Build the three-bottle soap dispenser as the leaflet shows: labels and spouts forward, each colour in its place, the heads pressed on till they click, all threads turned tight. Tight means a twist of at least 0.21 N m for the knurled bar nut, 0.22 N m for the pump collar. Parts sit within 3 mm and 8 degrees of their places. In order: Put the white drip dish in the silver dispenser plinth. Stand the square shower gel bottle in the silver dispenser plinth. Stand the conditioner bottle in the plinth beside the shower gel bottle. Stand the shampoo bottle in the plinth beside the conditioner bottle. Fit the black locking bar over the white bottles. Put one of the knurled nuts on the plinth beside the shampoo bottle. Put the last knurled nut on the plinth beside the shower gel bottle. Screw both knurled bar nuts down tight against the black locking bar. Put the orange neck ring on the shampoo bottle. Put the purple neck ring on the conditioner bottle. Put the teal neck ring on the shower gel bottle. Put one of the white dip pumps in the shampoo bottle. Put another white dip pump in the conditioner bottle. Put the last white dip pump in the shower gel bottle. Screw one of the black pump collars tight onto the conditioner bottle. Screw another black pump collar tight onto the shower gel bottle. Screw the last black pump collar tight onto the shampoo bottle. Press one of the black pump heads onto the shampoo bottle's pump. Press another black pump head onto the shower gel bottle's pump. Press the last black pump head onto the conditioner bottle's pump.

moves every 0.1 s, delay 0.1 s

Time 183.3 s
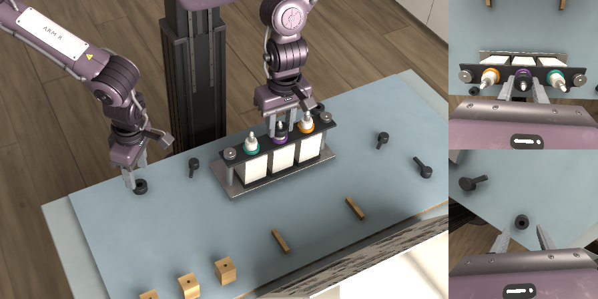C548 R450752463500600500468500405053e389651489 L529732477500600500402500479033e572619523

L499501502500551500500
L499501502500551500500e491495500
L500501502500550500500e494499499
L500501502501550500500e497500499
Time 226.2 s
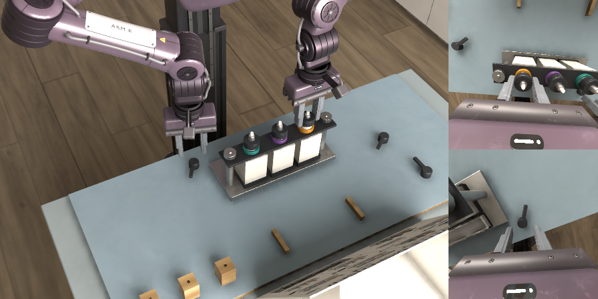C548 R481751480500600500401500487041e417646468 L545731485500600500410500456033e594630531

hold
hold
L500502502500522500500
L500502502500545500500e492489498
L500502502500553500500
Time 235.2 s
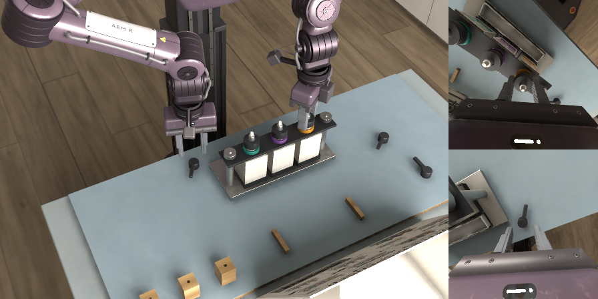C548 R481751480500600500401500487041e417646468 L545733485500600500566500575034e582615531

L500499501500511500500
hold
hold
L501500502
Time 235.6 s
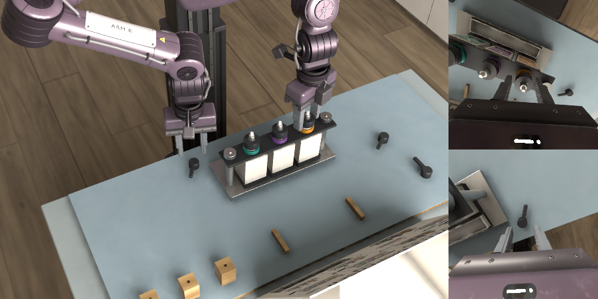C548 R481751480500600500401500487041e417646468 L545733485500600500573500568045e581614531

L501500502500496500500
L500499502500479500500
L500499501500460500500
L501500501500451500500
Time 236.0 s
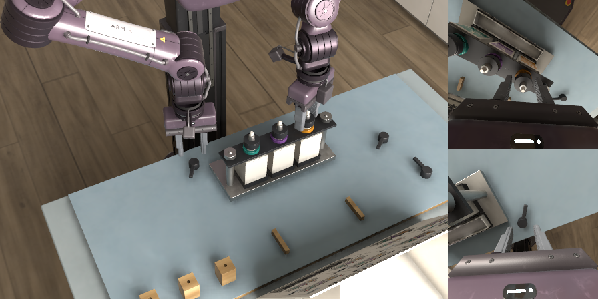C548 R481751480500600500401500487041e417646468 L545733485500600500548500588045e584616531

L501500502500449500500
L501499501500450500500
L500499501500450500500
L500500501500449500500
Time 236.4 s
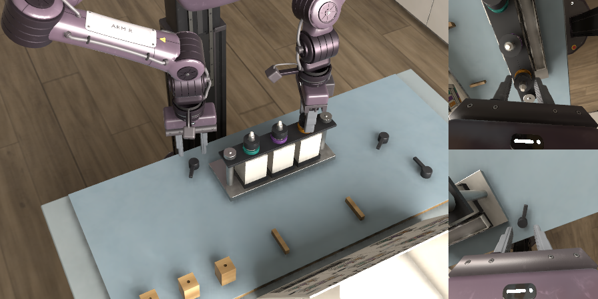C548 R481751480500600500401500487041e417646468 L545733485500600501473499596045e589623531

L500500502500449499500
L500499502500450499500
L500499501499450500500
L501500501499450500500
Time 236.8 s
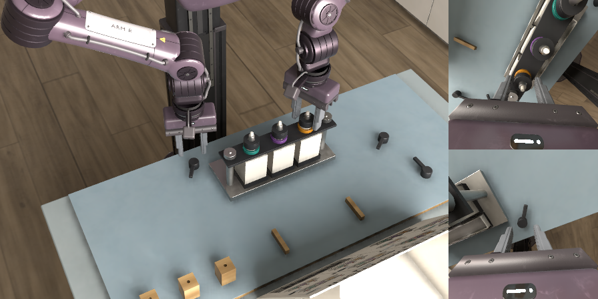C548 R481751480500600500401500487041e417646468 L545733485500600500413500550045e593629531

L501500502500450500500e504511499
L500499502500449500500
L500499501500449500500
L500500501500450500500
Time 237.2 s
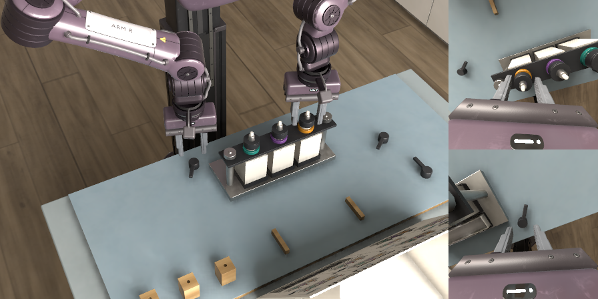C548 R481751480500600500401500487041e417646468 L545733485500600500403500475045e596635531

L500500501500450500500e499502499
L500499502500449500500
L500499502500449500500e499502499
L501500502500450500500e498498499
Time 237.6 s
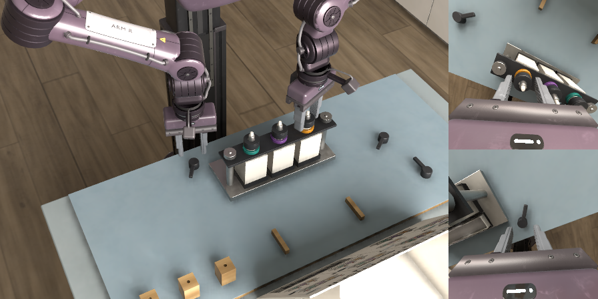C548 R481751480500600500401500487041e417646468 L545733485500600500448500415045e596636531

L500499501500450500500
L500499501500450500500e497498498
L501500502501449500500
L500499502500449500500e498498499
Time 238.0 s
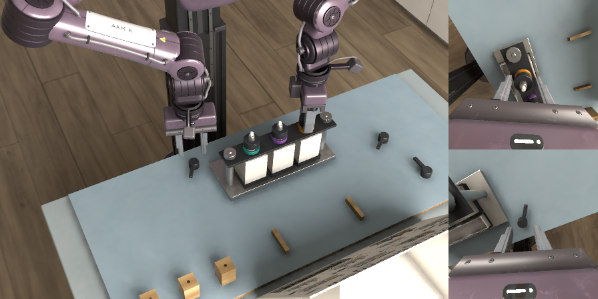C548 R481751480500600500401500487041e417646468 L545733485500600500522500402045e596636531

L501500502500449500500e498498499
L500499501500450500500
L500499501500453500500e499501499
L501500502500471500500
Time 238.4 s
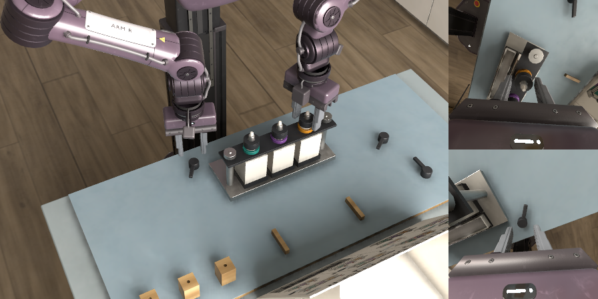C548 R481751480500600500401500487041e417646468 L545733485500600500583500444045e596636531

L500499502500490500500
Le498498499
L501499501500500500478
hold
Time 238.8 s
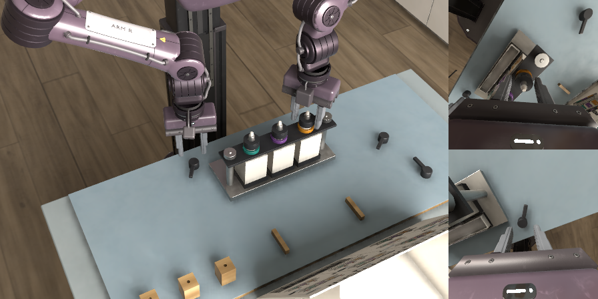C548 R481751480500600500401500487041e417646468 L545733485500600500587500452045e595635531

hold
hold
hold
hold
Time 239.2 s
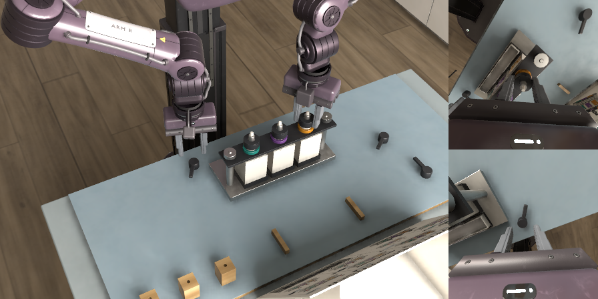C548 R481751480500600500401500487041e417646468 L545733485500600500587500452034e595635531

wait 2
L500500502500523500500
L500500502500546500500
L500500502500554500500e492486498
L500500502500554500500
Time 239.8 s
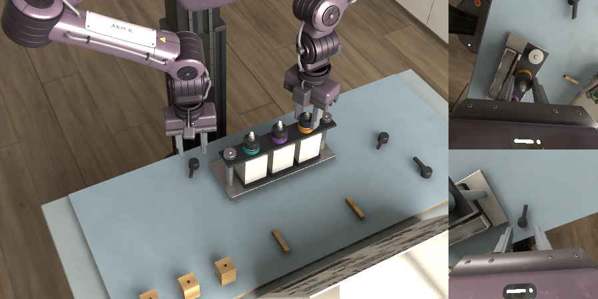C548 R481751480500600500401500487041e417646468 L545733485500600500558500419034e594631531

L500500502500554501500
L500500502500554501500e492487499
L500500502500554500500
L500500502500554500500
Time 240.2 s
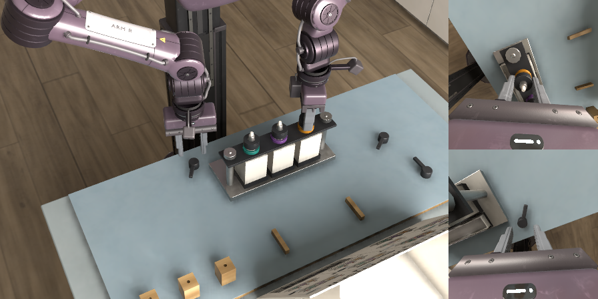C548 R481751480500600500401500487041e417646468 L545733485500600500479500402034e590625530

L500500502500554500500e489487499
L500500502500554501500
L500500502500554501500
L500500501500554500500
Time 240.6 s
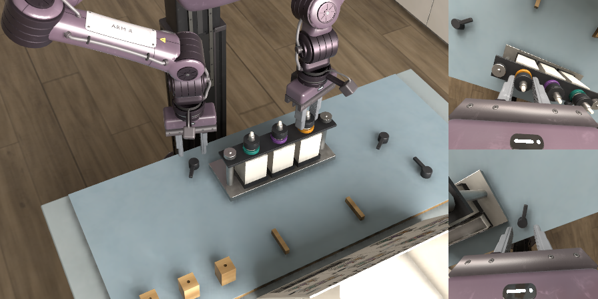C548 R481751480500600500401500487041e417646468 L545733485500600500414500449034e586619531

L500500501500554500500e494495499
L500500502500555501500e501502499
L500500502500555501500e501502499
L500500502500554501500e501502499
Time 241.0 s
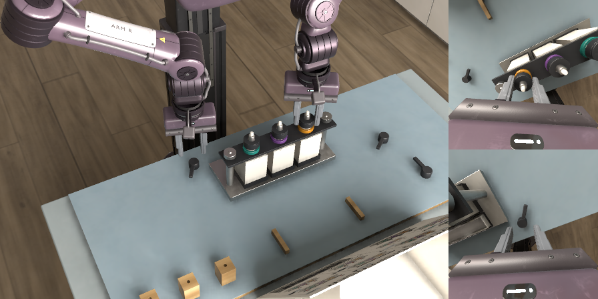C548 R481751480500600500401500487041e417646468 L545733485501600500404500529034e584617530

L500500502500554501500e501503499
L500500502500550501500e500502499
L500500502500531501500
hold
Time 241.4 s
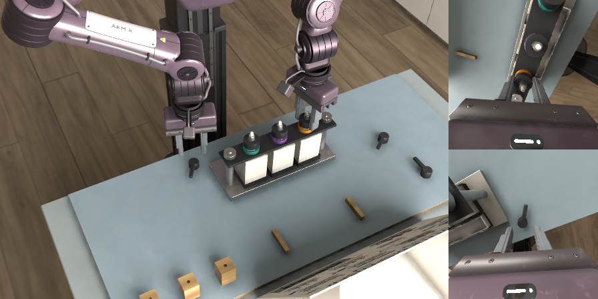C548 R481751480500600500401500487041e417646468 L545733485500600500450500587034e584617531

hold
hold
L500500502501512500500e500503498
L500500502501523500500e502506498
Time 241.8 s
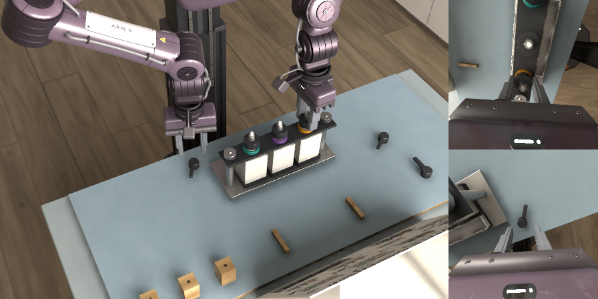C548 R481751480500600500401500487041e417646468 L545733485500600500455500589034e585617531

L500500502500526501500
L500500502500525501500
L500500502501526500500e496499498
L499500502501527500500e500504498
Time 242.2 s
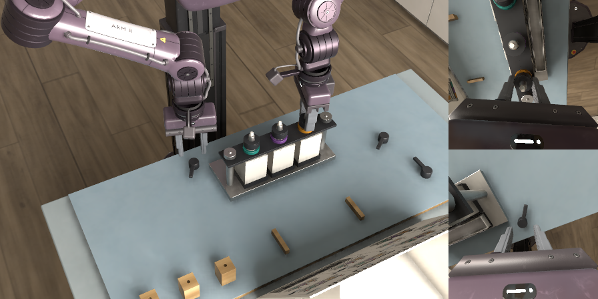C548 R481751480500600500401500487041e417646468 L545733485500600500492500600034e584617531

L500500502500527500500
L501499501500491500500e499499499
hold
hold
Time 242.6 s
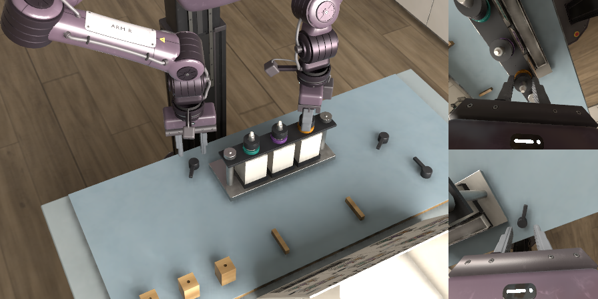C548 R481751480500600500401500487041e417646468 L545733485500600500501500600034e584617530

hold
hold
L501499502500509500500
L501499502499516500512e502505499
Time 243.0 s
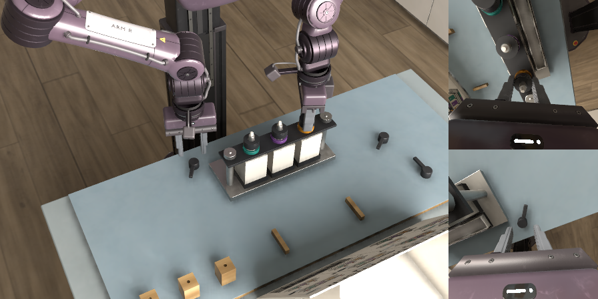C548 R481751480500600500401500487041e417646468 L545733485500600500505500600034e584617531

L501500502499512500500
L501500501500505500500
hold
hold
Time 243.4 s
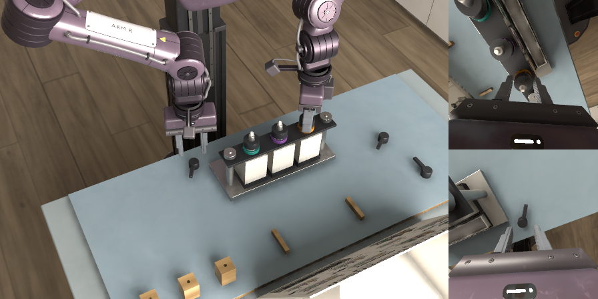C548 R481751480500600500401500487041e417646468 L545733485500600500516500599046e585618531

hold
L500496502
L500480502
L504466501500497500500
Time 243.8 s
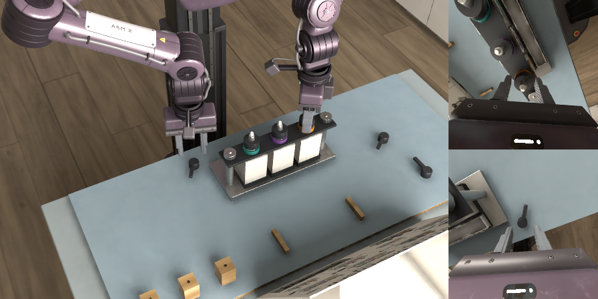C548 R481751480500600500401500487041e417646468 L545730485500600500516500599046e585616532

L520476498500484500500
L537496495500472500500
L546508493500467500500
L547512493500466500500e527526507
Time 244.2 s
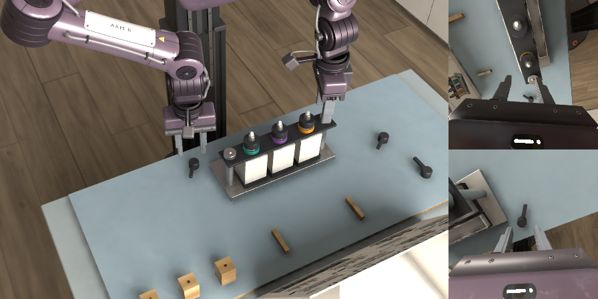C548 R481751480500600500401500487041e417646468 L558725483500600500480500598046e593616538

L545514493500466500500e525528507
L544515494500466500497e520526506
L544514494500467499500e516523505
L544514494499467499500e513522504
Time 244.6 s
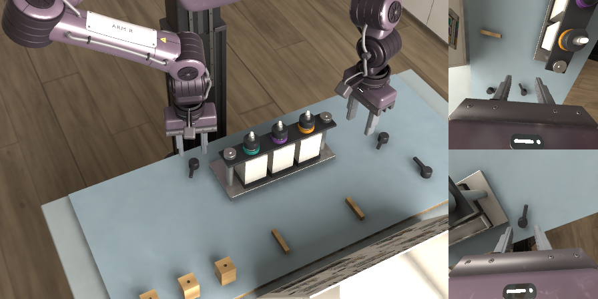C548 R481751480500600500401500487041e417646468 L578732479500600500434500575046e603627541

L543515493499467500496e513527504
L544515493500466500500e510526502
L544516494500466500500
L543516494499467499500
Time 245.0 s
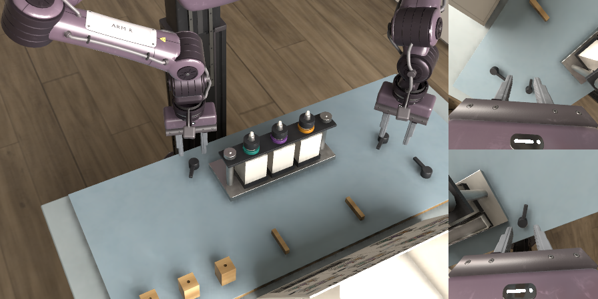C548 R481751480500600500401500487041e417646468 L598739475499600500405499532042e607638543

L542517494499467499500
L539518494500469500500
L529520496500476500500
L517520497499484499500
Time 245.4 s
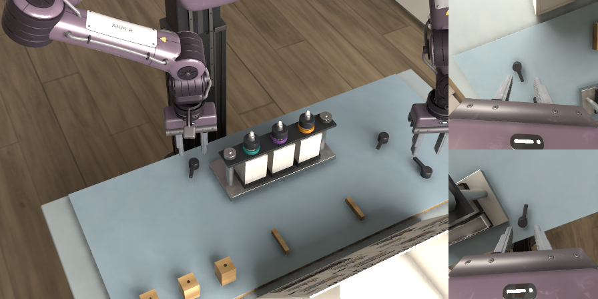C548 R481751480500600500401500487041e417646468 L615748473499600500401499487042e607647540

L507512499499492499500
hold
hold
hold
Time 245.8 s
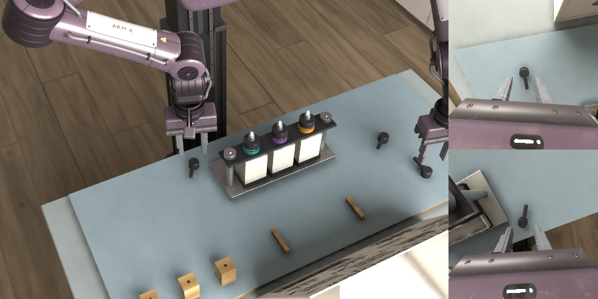C548 R481751480500600500401500487041e417646468 L617751472500600500402500480042e607649540

hold
hold
L499499501
L498499500
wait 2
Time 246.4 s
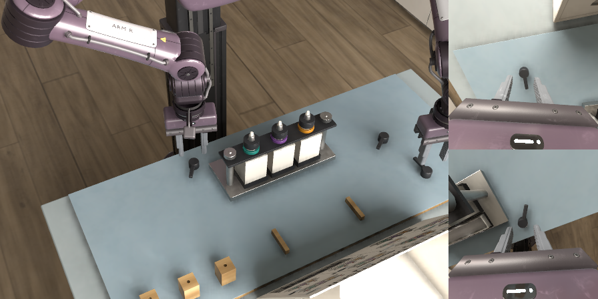C548 R481751480500600500401500487041e417646468 L616751472500600500402500480042e607649540

hold
L500511503
L499523503
L499524502
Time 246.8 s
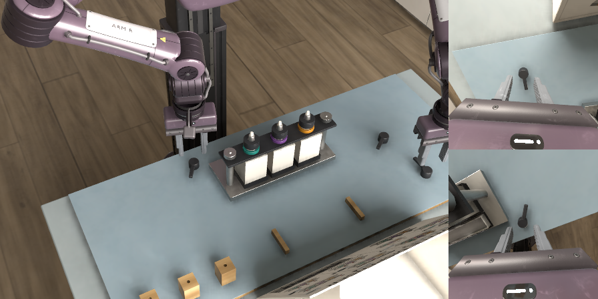C548 R481751480500600500401500487041e417646468 L616754472500600500402500480042e606652539

L499519501
L500514501
L500511502
L499506502
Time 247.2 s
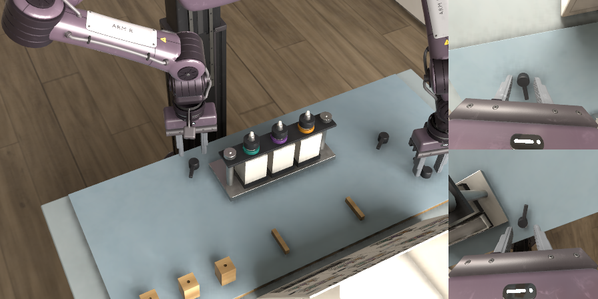C548 R481751480500600500401500487041e417646468 L616763472500600500402500480042e604656537

hold
hold
L500498501500499500470
hold
L499499501500500500500
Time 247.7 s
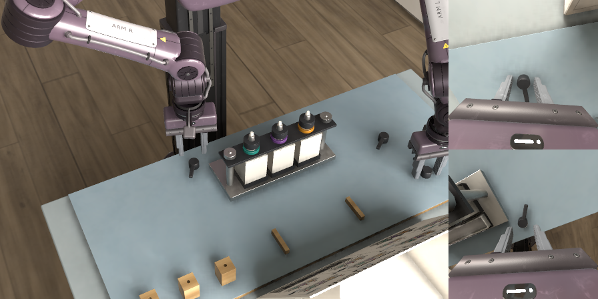C548 R481751480500600500401500487041e417646468 L616764472500600500402500480042e604657537

hold
hold
hold
hold
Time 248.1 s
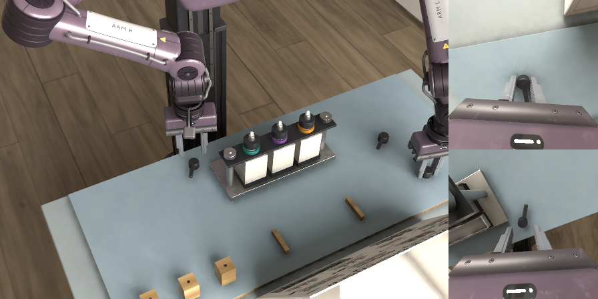C548 R481751480500600500401500487041e417646468 L616764472500600500402500480023e604657537

hold
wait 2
L489484503
L478469506
L468464508
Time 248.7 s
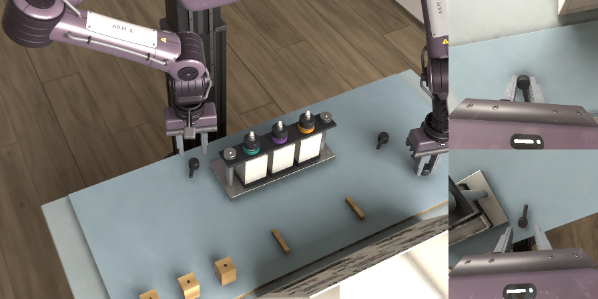C548 R481751480500600500401500487041e417646468 L612757473501600499402500480023e607652540

L461467509
L458469508
L459470508e499482501
L459471509
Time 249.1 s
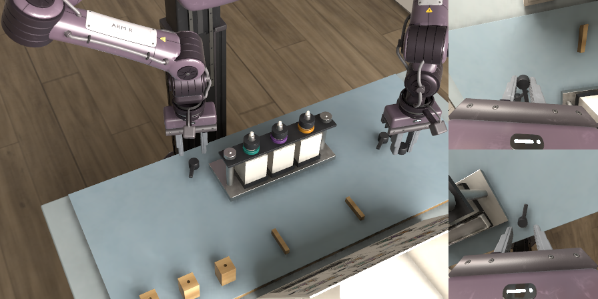C548 R481751480500600500401500487041e417646468 L594743476500600499402500480023e609644543

L458470509
L458470509e492482494
L457470509e489478492
L458471509e488479492
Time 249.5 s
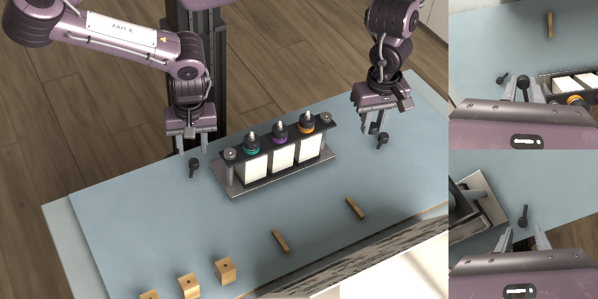C548 R481751480500600500401500487041e417646468 L576730480501600499402500480023e607635542

L458471508e485476491
L457471508e483475491
L457472509500501500500e480474491
L460475509e480478491
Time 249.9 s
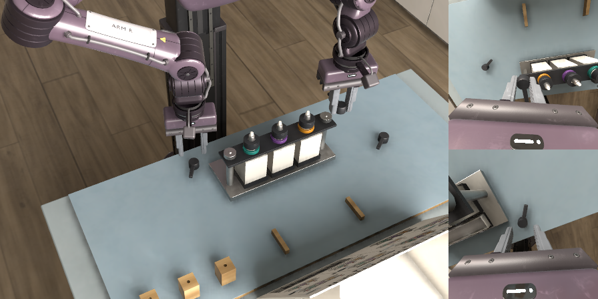C548 R481751480500600500401500487041e417646468 L557718483501600499402501480023e599624539

L464480508e481481492
L475493506e484487493
L486505504e490496493
L495507502
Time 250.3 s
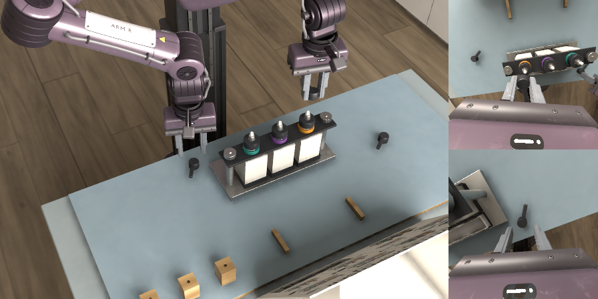C548 R480751480500600500401500487041e417646468 L545714485501600500402501481023e593618536

L500503501500500501500
hold
L500499502
hold
